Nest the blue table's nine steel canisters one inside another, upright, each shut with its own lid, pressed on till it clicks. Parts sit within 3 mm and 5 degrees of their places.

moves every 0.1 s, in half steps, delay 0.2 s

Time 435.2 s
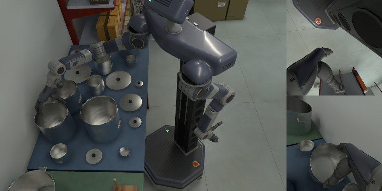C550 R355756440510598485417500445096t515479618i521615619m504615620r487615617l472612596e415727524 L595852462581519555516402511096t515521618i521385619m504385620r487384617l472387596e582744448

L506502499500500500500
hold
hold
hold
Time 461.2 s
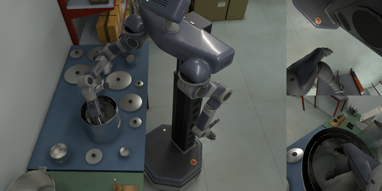C550 R422780440520597510508509401096t515492624i521604625m504606625r488604622l472603603e427741534 L594852464580519556515402511096t515521618i521385619m504385620r487384617l472387596e581744450

Rm500497500
hold
hold
Ri500501500
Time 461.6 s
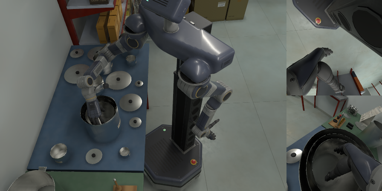C550 R422780440520597510508508401095t514492624i521602626m504602626r488603622l472602604e427741533 L594852464580519556515402511096t515521618i521385619m504385620r487384617l472387596e581744450

Rm500501499
hold
R502500500
Rm500502500
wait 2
R500496500t501501500m500499500r499499500
R500480500t501506501i500498500m500495500r499495500l500496502
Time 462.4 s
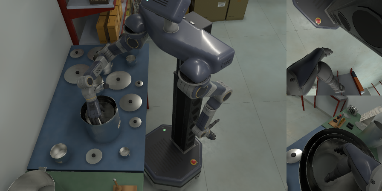C550 R422780440520597510508508401096t514491624i521602626m504603625r488603622l472602604e427741534 L594852464580519556515402511096t515521618i521385619m504385620r487384617l472387596e581744450

R502458500r500495500
R504432500t500504500m500495500r500496500e474470499
R502412500e463458496
R502404500r500499500e463456492
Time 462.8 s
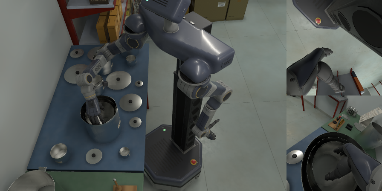C550 R422771440520597510508508401085t515497625i521596627m504598625r487598622l472598605e423737533 L594852464580519556515402511096t515521618i521385619m504385620r487384617l472387596e581744450

R502408500i500507498e465458490
R502426502500500500500t500507501i500505499m500498500e473464491
R502448502t499500500i500505498m500500501l501501500
R502472500t500499500i500501499m500501500l501499500
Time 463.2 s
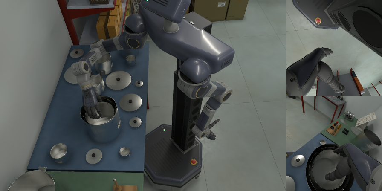C550 R422751440520598510508508401085t515498624i521598627m504597625r487598622l472598605e416728531 L594852464580519556515402511096t515521618i521385619m504385620r487384617l472387596e581744450

Ri500498499m500501500
Ri500497500
hold
B499500499
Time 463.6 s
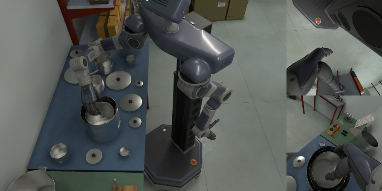C550 R422748440520597510508508401085t515497625i521597625m504597625r487598622l473594607e415726531 L594852464580519556515402511096t515521618i521385619m504385620r487384617l472387596e581744450

B494503492
B485509479
B474516465
B465521452
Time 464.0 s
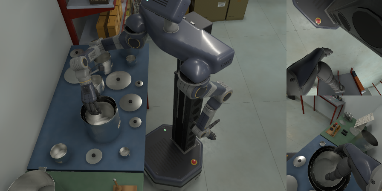C550 R423748443521597509505508400085t515497625i521597626m504597625r487598622l473594607e420726534 L596852462582519554515402510096t515521618i521385619m504385620r487384617l472387596e584744449

R512494501 B457526442
B452530435
B450532431
B450532430
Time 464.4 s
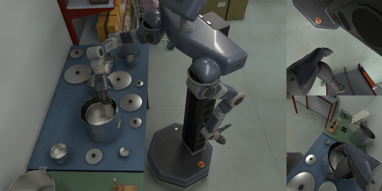C550 R443748461522597505488508401085t515497625i521597626m504597625r487598622l473594607e454726552 L616852450590519539517402508096t515521618i521385619m504385620r487384617l472387596e600744439

B452531433
B456528439
B462524447
B470518458
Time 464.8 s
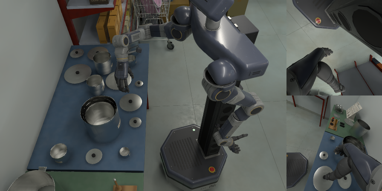C550 R470747479522598500466508406085t515497624i521597626m504597625r487598622l473594607e497726564 L636852429597519518519402503096t515521618i521385619m504385620r487384617l472387596e617744424

B480512472
B490506487
hold
hold
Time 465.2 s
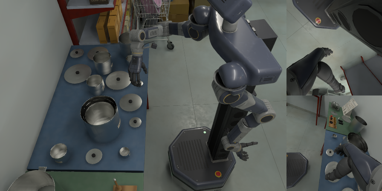C550 R480747483522598499459508409085t515497624i521597626m504597625r487598622l473594607e517726567 L642852421598519511519402502096t515521618i521385619m504385620r487384617l472387596e623744416

hold
hold
hold
hold
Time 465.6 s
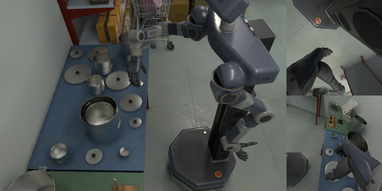C550 R478748484523597499459508409085t515497624i521597626m504597625r487598622l473594607e516726567 L640852422598519511519402502096t515521618i521385619m504385620r487384617l472387596e623744416

hold
hold
R496502521500508500500
R491506545500516500500
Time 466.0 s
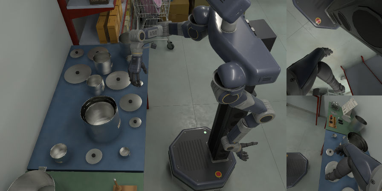C550 R479748483522597499459508409085t515497624i521597626m504597625r487598622l473594607e516726567 L641852422598519511519402502096t515521618i521385619m504385620r487384617l472387596e623744416

R486510568500524502500
R482512587500530502500e571516534
R481512595498534502500e576514531
R479514595500534502500e571514523
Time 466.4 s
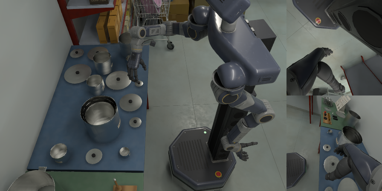C550 R476750498521598495444508418085t515497624i521597626m504597625r487598622l473594607e528729573 L641852422598519511519402502096t515521618i521385619m504385620r487384617l472387596e623744416

R479514593500534502500e564512516
R479512593500534502500
R479512593500534502500
R479514593500534502500
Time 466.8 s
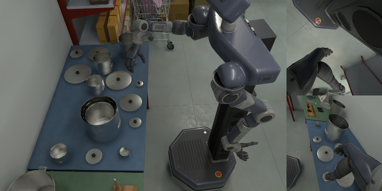C550 R471753519517598488424506436085t515497624i521597626m504597625r487598622l473594607e543732576 L641852422598519511519402502096t515521618i521385619m504385620r487384617l472387596e623744416

R481514593500534502500e541504505
R481512593500534502500e535500506
R479512595500534502500e528502501
R479512593500534502500e522502499
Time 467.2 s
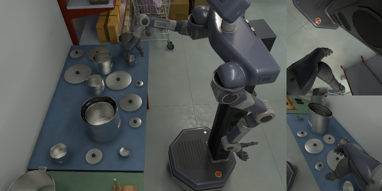C550 R466757543512598483408504461085t515497624i521597626m504597625r487598622l473594607e553734577 L641852422598519511519402502096t515521618i521385619m504385620r487384617l472387596e623744416

R479514591500534502500e518500500
R479514591500534502500e512500501
R479512593500534502500e508498501
R481512593502534502500e502496504
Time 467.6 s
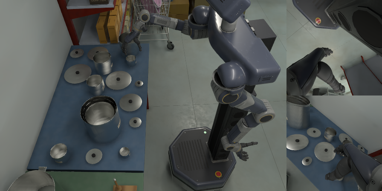C550 R462760562506598481401503484085t515497624i521597626m504597625r487598622l473594607e557734577 L641852422598519511519402502096t515521618i521385619m504385620r487384617l472387596e623744416

R481512593502534502500e499496504
R479512591500534502500e495494505
R479512591500534504500e491492505
R479512591500536504500e486492504
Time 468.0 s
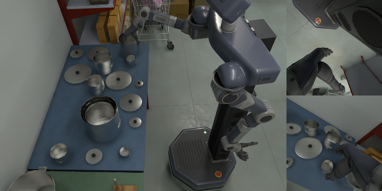C550 R457763586499598480401502513085t515497624i521597626m504597625r487598622l473594607e556733578 L641852422598519511519402502096t515521618i521385619m504385620r487384617l472387596e623744416

R481512591500536502500e482488504
R480512587500532502500e479486507
R484508570502526502500
R490506548502520502500
